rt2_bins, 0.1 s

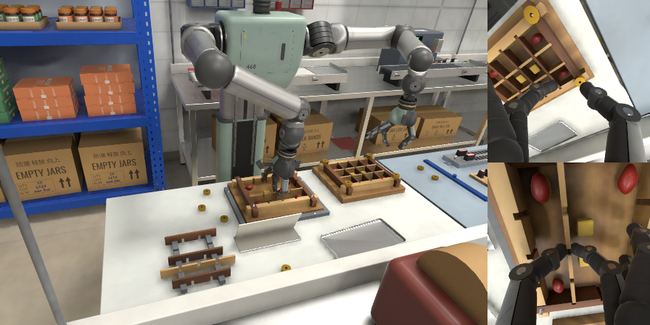R 406 -32 56, -8 -8 -99, -100 1 8, 1, tips 0 -10 145, 23 78 145, 0 9 147, -23 77 145. L 378 455 171, 0 0 -100, 62 78 0, 28, tips 0 24 145, 23 -101 131, 0 -22 147, -23 -103 129. Base. Camera 1252 -459 713, -81 29 -50, 31 95 4

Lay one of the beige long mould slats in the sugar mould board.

0 128 128 128 128 128 128 253 128 128 128 128 128 128 128 128 128 128 128 128 128 128 128 128 128 128 198 128 128 128 128 128 128 128 128 128 128 128 128 128 128 128
